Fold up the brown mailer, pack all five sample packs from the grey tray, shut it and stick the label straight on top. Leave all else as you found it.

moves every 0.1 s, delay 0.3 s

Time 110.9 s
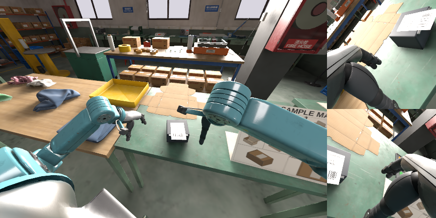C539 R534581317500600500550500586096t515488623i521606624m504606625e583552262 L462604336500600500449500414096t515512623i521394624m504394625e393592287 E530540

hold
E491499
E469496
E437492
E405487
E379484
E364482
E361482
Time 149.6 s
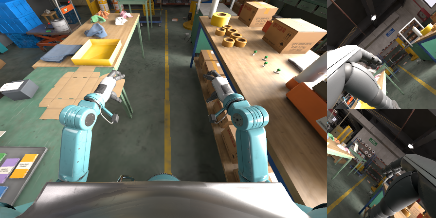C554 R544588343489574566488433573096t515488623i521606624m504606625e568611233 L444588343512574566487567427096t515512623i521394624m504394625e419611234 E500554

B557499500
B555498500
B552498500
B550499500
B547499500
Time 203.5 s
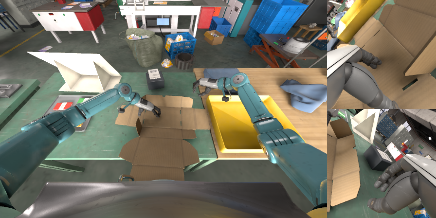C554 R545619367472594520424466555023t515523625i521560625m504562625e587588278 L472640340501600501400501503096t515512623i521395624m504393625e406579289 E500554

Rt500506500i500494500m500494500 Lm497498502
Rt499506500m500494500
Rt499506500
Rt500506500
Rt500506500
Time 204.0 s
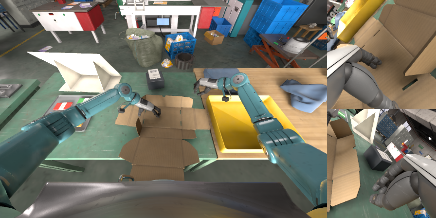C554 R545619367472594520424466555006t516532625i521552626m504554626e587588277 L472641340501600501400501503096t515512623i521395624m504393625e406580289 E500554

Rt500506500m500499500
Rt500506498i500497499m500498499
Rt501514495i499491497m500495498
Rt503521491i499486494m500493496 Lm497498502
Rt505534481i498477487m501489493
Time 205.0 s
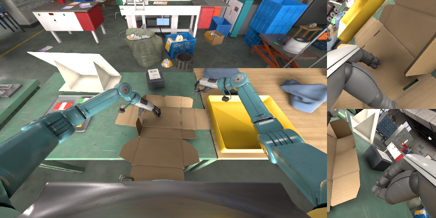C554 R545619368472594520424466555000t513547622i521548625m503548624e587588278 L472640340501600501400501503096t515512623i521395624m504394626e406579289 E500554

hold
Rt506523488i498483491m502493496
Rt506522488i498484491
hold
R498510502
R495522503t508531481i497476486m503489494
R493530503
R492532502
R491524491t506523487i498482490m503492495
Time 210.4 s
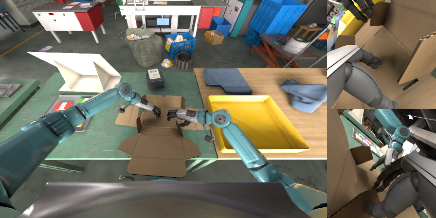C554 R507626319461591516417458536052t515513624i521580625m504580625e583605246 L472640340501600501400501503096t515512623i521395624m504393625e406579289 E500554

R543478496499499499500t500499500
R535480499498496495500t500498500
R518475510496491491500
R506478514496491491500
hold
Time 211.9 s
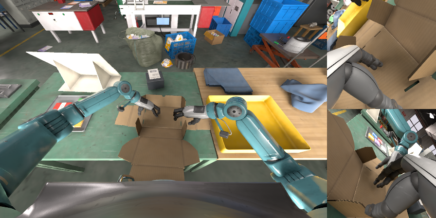C554 R517615314477596517407473524062t515508624i521586625m504586625e594598250 L472635339497600500400497503090t515504624i521403627m503397626e404577289 E500554

R489511475514496489500 L498459522501488489500t500494500m500505500
R490512475513497489500 L500463522501488488500t500494500i500491498m500505500
R492515481513498490500 L513477521502489488500t500494500m500505500
R494520491513498491500 L527494521503489488500t500495500m500505500
R497527506511498492500 L536505521504489488500t500495500m500505500
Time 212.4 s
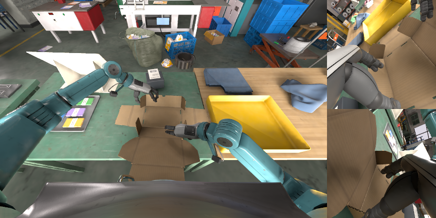C554 R512621301495591541401489513096t515489623i521604625m504606625e592602240 L471611347509600502401509488078t515497624i521405627m504404625e399569291 E500554

R500532516509498494500 L539509521504489488500t500496500m500505500
R500527513506499497500 L540509522504489488500t500496500m500505500
R501520504 L538510520504490489500t500497500m500505500e527512503
R500515499 L524506511503494494500t500497500m500505500
R500515499 L508503503502498498500t500497500m500505500
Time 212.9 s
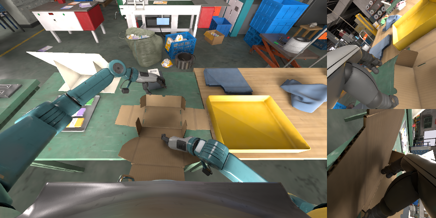C554 R510632300507580560400502508096t515488623i521604625m504606625e589604232 L486606359530595511410532469069t515489624i521398625m504411625e407574292 E500554

R500515499 Lt500497500m500505500
R500514499 Lm500505500
R501513499i502503499 Lt500498500m500505500
Ri503503499 Lt500498500m500505500
Lm500505500
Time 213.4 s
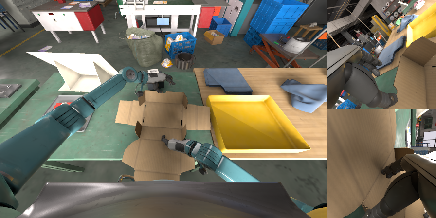C554 R509640301506578562400501508096t515488623i519604625m504606625e588604230 L497609365539591517417542463061t515485624i521398625m504419625e414577293 E500554

Ri506503500 L500501501t499498500m500505500
Ri507503500 Lt499498500m500505500
Ri508503500 Lt499498500m500505500
Rt500499500i509502500 Lt500498500m500505500
Ri510502500 Lt500503500m500505500
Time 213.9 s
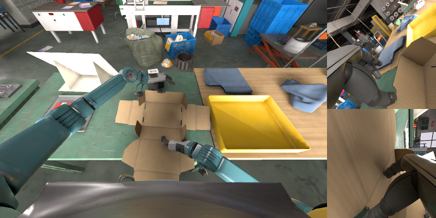C554 R509642301504578562400499508096t515488623i515605624m504606625e589604229 L497609365538591518417542463055t516483624i521398625m504427625e414577294 E500554

Ri510502500 Lt500503500m500505500
Ri511502500 Lm500505500
Lm500505500
Ri511501500 Lt500501500m500505500
Ri512501500 Lm500506500
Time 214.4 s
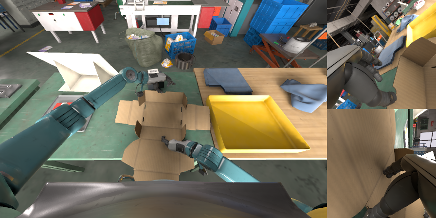C554 R509642301504578563400498508096t515487623i517606624m504607625e589604229 L497609365538591518417542463052t515483624i521398625m504435625e414577293 E500554

Ri512501500 Lm500506500
Ri513501500 Lm500506500
Ri513500500 Lm500506500
Ri514500500 Lt500497500i500501500m500501499
Ri514500500 Lt501483497i500510502m500504497
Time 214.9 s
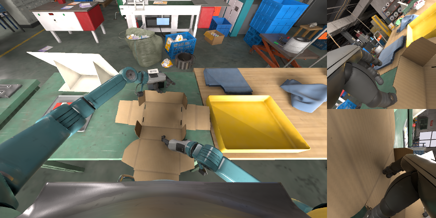C554 R509641301504578563400498508096t515487623i518606624m504606625e589604229 L497609365538591518417542463049t515485624i521398625m504443626e414577293 E500554

Lt500496500i500502500m500502500
Lt500497500
Ri513500500 Lt499500501
Ri514500500 Li501494498
Lt500497500
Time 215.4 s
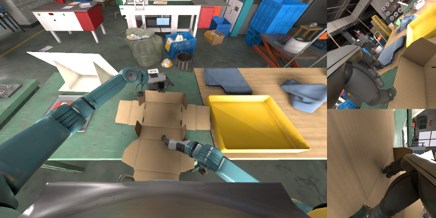C554 R509641301503578563400497509096t515487623i520606624m504606625e589604229 L497609365538591518417542463032t516475623i520408628m504449624e414577293 E500554

Lt500496500
Li500491498
Lt500497501
Lt500497500
Lt500496500
Lt500495500
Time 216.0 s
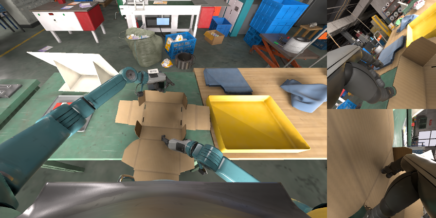C554 R509641302503578563400497509096t515487623i521606624m504606625e589604229 L497609365538591518417542463032t515472624i521402627m504449625e414577293 E500554

hold
Lt500496500
Lt499496500
Lt499496500
Lt500498500i500499500m500498500
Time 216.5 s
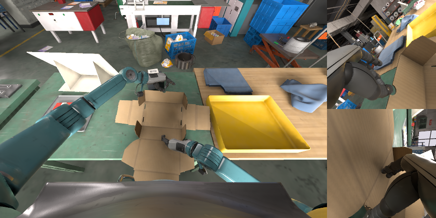C554 R509641302503578563400497509096t515487623i521606624m504606625e589604229 L497609365538591518417542463028t516467625i521398626m504449625e414577293 E500554

Lt500497500i501498500m500496500
Li501513503
Li502522504
Li502522503
Li500522501
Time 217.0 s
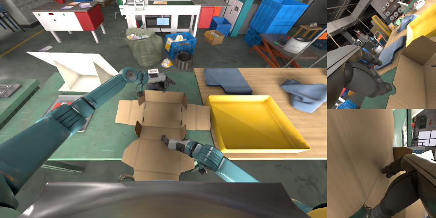C554 R509641302503578563400497509096t515487623i521606624m504606625e589604229 L497609365538591518417542463025t515462625i521398625m504447625e414577293 E500554

Li499517499
Li499512499
Li499509498
Li499506499
Ri513501499 Li500504499
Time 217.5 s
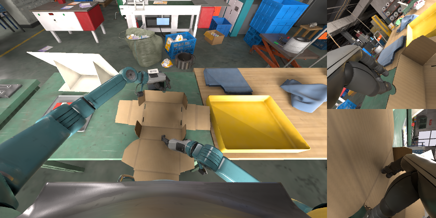C554 R509641302503578563400497509096t515487623i521606624m504606625e589604229 L497609365538591518417542463006t515461625i522434629m504445625e414577293 E500554

Li500504498
Li500502499
Li500503499
Li500502499
hold
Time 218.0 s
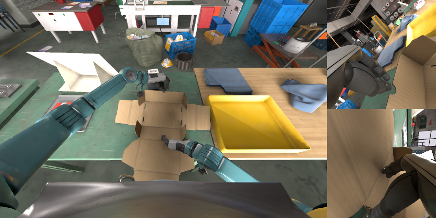C554 R509641302504578563400497509096t515487623i521605624m504606625e589604229 L497609365539591518417542463001t515461625i521444626m504445625e414577293 E500554

L499500501
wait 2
Ri513502498 L500502500t500499500m500501500
L501513498t500498500i500501500
L502525497500502500500t501488496i499507497m500504498
L502530496t503477490i499514494m501508496
Ri513503498 L502527494500502500500t502484494i499510496m500505498
Ri513503498 L500509485500503499500t502492497i499506498m500502499
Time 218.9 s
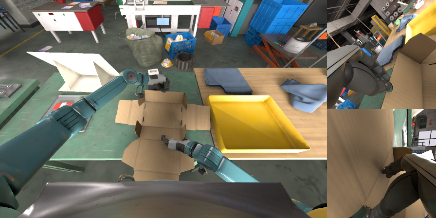C554 R509641302504578563400497509096t515487623i521605624m504606625e589604229 L497612364539591517417542463000t515460625i521446625m504446625e414578293 E500554

Ri513503498 L498490476501503497500t501498499i499502499m500499500
Ri513504498 L496481471501503496500i499503499
Ri513504497 L496479471501504496500t502496499m500501500
Ri513504497 L496481470501505496500
Ri513504497 L496483469501505496500t503498500
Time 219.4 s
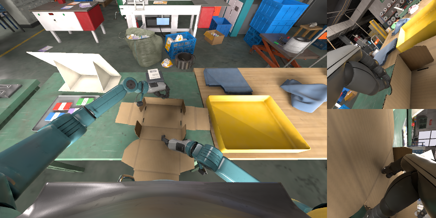C554 R509641301504578563400497509096t515487623i521605624m504606625e589604229 L497617356542589517417545468000t514456623i521447625m504448624e413583288 E500554

Ri513505497 L496486467500505495500m500502499e478500486
L496490465500505495500
Ri514505497 L496495464500506495500
Ri513506497 L496499463500506496500t503499500
L496500464500506495500
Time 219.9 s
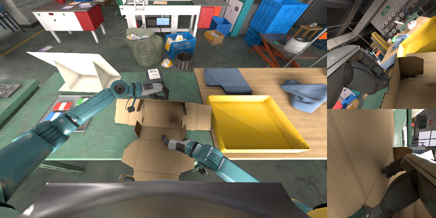C554 R509641301503578563400497509096t515487623i521606624m504606625e589604229 L495604341551584517419554476000t513453623i521446626m504447625e400584282 E500554

Ri513506496 L496501464500505495500t503497499i500506498
L496504463500505495500t503497499i500507498m501503499
L496508465500505495500t503496499
L498513478500504497500t503495498i499508497m501504498
L499515491t503494498i499509496m500505498
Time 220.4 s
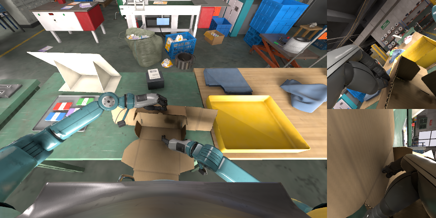C554 R509641301504578563400497509096t515487623i521607624m504606625e589604229 L493601321560579513423561484000t513453622i521446626m504447625e391586271 E500554

L501514498499501500500t502495498i499510496
Lt502495498i499511495
Lt502499500i499510497
Ri513506496 Lt502503502i499506498m500503499
Ri513506496 L501510501
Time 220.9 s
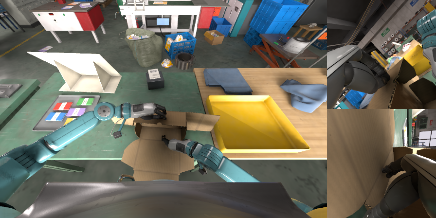C554 R509641302504578563400498509096t515487623i521607624m504606625e589604229 L492603313564576511425565488000t514449621i522445626m504446626e387588264 E500554

Ri513506496 L501510498
R500508496496500494500 L501510496
R498495485491501495500 L501510497
R496482476486502496500
R497483483490502497500i509502498
R499493494i495499501
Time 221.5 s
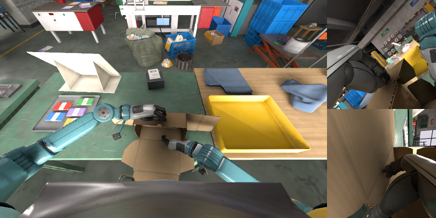C554 R509641300505579561400499510096t515487623i524610622m504606625e589604229 L492603311564576511425565488000t514449621i522444626m503446626e387588263 E500554

Ri489497502
Ri489497501
Ri493498501
hold
R500499501
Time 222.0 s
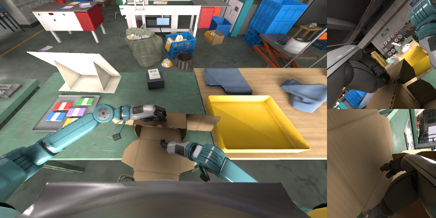C554 R509636293508586551401503512096t515487623i526608624m504606625e587605229 L492603311565576511425565488000t514449621i522444626m503446626e387588262 E500554

hold
R500500500
hold
hold
hold
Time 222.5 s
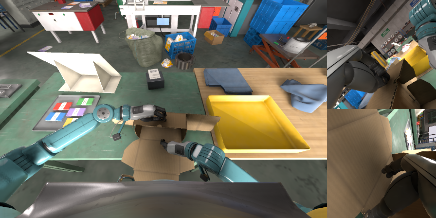C554 R508636294509586551401503512096t515487623i521606624m504606625e586605229 L492603311565576511425565488000t514449621i522444626m503446626e387588262 E500554

R514497498495500501500t500506502i500491502m500494500e512494500
R528494496490500502500t500511502i500485502m500489500
R534493495489499502500t500511501i500486501m500488500
R533492496489499502500t500512500i500490500m500488500
R532489498490500502500t500510499i500491499m500488500
R531486500491500502500t500511500i500490500m500488500
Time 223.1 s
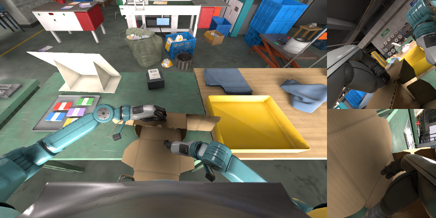C554 R514634292507589545401502511092t515492624i521598626m504601625e592602229 L492603311565576511425565488000t514449621i522444626m503446626e387588262 E500554

R531486501491500502500t500512500i500491500m500489500
R531486502491500502500t500511500i500495500m500497500
R530485504493500501500t499500500i500499500m500499500e524469504
R530484506495500500500t500502500i500499500m500498500e521469502
R530485507496500500500t500510499i500492499m500495499
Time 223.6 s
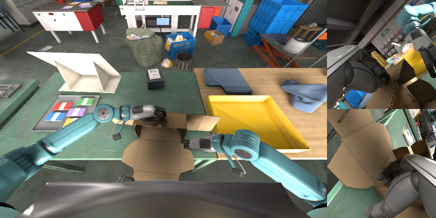C554 R531628290503596528401500510056t515510625i521581626m504582625e610587233 L492603311565576511425565488000t514449621i522444626m503446626e387588262 E500554

R530486507496500500500t502525495i500483497m500491498
R530485508496500500500t500502500i500499500m500499500
R529485509496500501500t500492501i500507501
R528490513496500501500t499486502
R528494518496500500500
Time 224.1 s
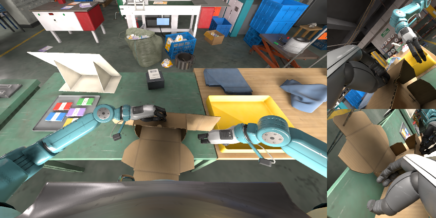C554 R548620292502598519401500510034t516524623i521571625m504576624e623569235 L492604311565576511425565488000t514449621i522444626m503446626e387588262 E500554

R529496521497500500500
R528497521497500500500
R528497520496500500500
R527497522496500500500
R522499527496500500500
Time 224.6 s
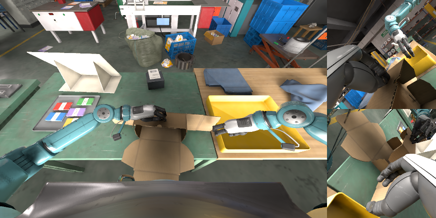C554 R563614299501599513401500510046t515516624i521578626m504578625e627557236 L492604311565576511425565488000t514449621i522444626m503446626e387588262 E500554

R514501533495500500500
R497502534494501500500
R481503531495501500500
R467503520497500499500
R462502509
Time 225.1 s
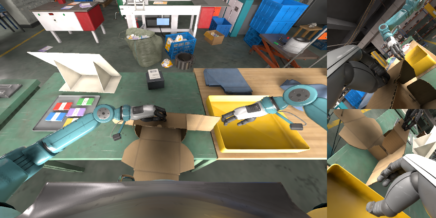C554 R575613313500600505400499510047t515516624i521578626m504578625e623566245 L492604311564576511425565488000t514449621i522444626m503446626e387588262 E500554

R474501503
hold
hold
hold
R500501500
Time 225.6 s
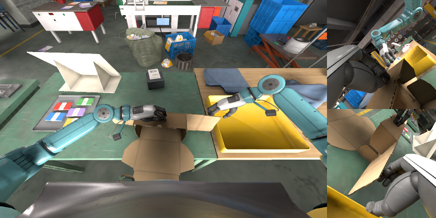C554 R561614321501600500400501510047t515516624i521578626m504578625e614575259 L493604311565576511425565488000t514449621i522444626m503446626e387588262 E500554

R499501497
R497500483
R495499467
R493498459
R490498459500499501500
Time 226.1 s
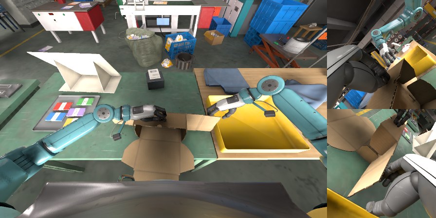C554 R560614320500600500401500510047t515516624i521578626m504578625e614575258 L492604311565576511425565488000t514449621i522444626m503446626e387588262 E500554

R482499464500496501500
R473500469499494500500 L500509502
R468501472499494500500i501501500
R466501474501494500500
R468502482506492501500
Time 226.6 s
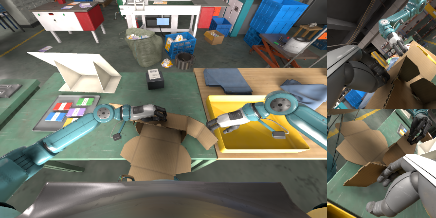C554 R553613300500600501400500507046t515516624i520577626m504577625e621569245 L493603311565575511426566488000t514447621i522443626m503444627e387588262 E500554

R470503491511490501500
R470504495514490501500m500501500
R470505496515490502500
R473507499515490502500
R475508503515491503500m500501500
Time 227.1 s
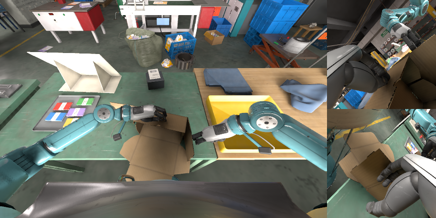C554 R536614290499599512400500493047t515515624i521578626m504577625e617576246 L493604311564576511425565488000t514449621i522444626m503445626e387588262 E500554

R476509506515492504500
R477510508516492504500m500503500
R478511510516493503500m500506501
R480511512516494504500m499508502
R486513513516498505500m498510503
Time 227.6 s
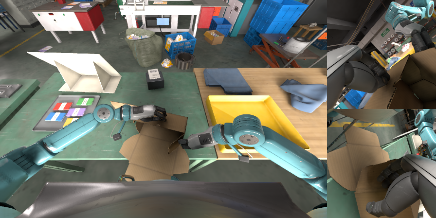C554 R522617291489592538403499476045t515515624i521578626m505574624e610586246 L492604311564576511425565488000t514449621i522444626m503445626e387588262 E500554

R493514513517502505500m498507502
R497514512516506504500
R498513513513509503500m499500501
R500512513511512502500m499497500e482517470
R501511514508515502500m499495500
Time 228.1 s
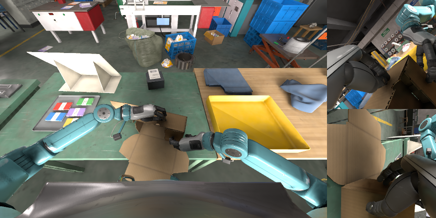C554 R514623297481575563404500471050t515515624i521578626m504583626e606591240 L492604311564576512425565488000t514449621i522444626m503445626e387588262 E500554

R500509515504518501500m499494499
R499506517502517500500m500493499
R499503512500511499500m500494499
Rm500495500
R501500501500501500500m500496500
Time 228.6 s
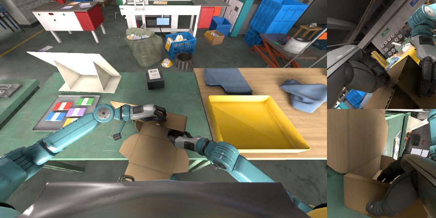C554 R514628304496564576400499496049t515515624i521578626m503581626e595600225 L492604311564576512425565488000t514449621i522444626m503445626e387588262 E500554

hold
hold
R500501500500503500500t500503500i500497500
R499502499500505500500t500508500i500491500m501499500
R499502500500506500500t500512500i500488500
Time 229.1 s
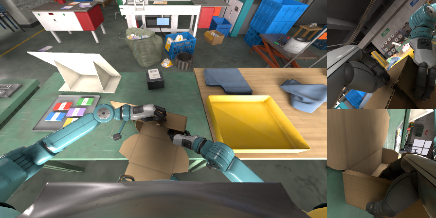C554 R514628306502564577400500502047t515515624i521578626m504577626e589603223 L492604311564576512425565488000t514449621i522444626m503445626e387588262 E500554

R500501501500506500500t500511500i500487500
R501501500500506500500t501506499i500497499m500496499
R502501501500506500500t502521494i499488496m500492498
R502501501500506500500t504534486i499480491m500487496
R501500500500506500500t504536485i499478491m500488496
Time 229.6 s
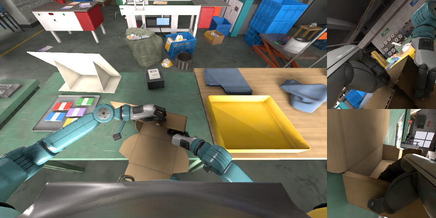C554 R514628306509564576401500511036t515522625i522568626m504576626e583605218 L492604311564576512425565488000t514449621i522444626m503445626e387588262 E500554

R499499500499506500500t505535485i499480492m500489497
R498498501500505501500t503527488i499487496m500492499
R499498502500504501500t503526488i499485494m500494499
R500499503500503500500t503528487i499482493m500495499
R501499503i500481492m500495499
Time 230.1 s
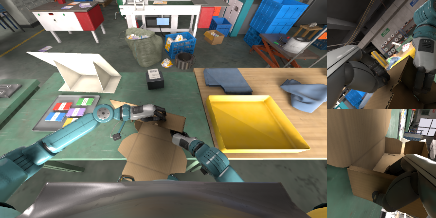C554 R516629306518565574403501523006t516537621i521556621m504560621e577606213 L492604311564576512425565488000t514449621i522444626m503446625e387588262 E500554

R502499504501500500500t503524490i501483494m500496500
R502498504t503519493i504487496m500497500
Rt502514495i504490497m500499500
Rt501508497i503494498m500501500
Rt500504499i500497499
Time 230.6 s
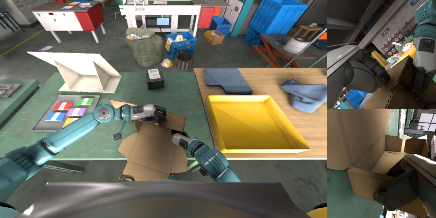C554 R516629307520565573403500526003t514538622i517556623m504558622e574607212 L493604312564576512425565488000t514449621i522444626m503445626e387588262 E500554

Ri500495499
Rt501517493i499487495m500496498
Rt503529485i499479490m501491496
Rt503529485
Rt503530485i499477489m501490496
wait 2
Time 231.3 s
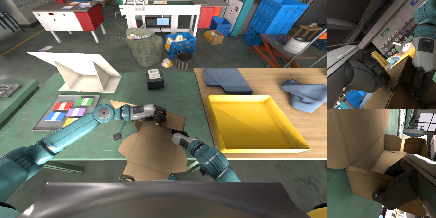C554 R517629307520565574403500526003t515539622i519557624m504557622e575607212 L493604312564576512425566488000t514449621i522444626m503445626e387588262 E500554

Rt503530484m500490495
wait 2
Rt502530484i497479490 L498488500
L492471501498500502500
L476472508499498503500t502500500i499507498m501503499
L459486512499498504500t502498499i499507497m501503498
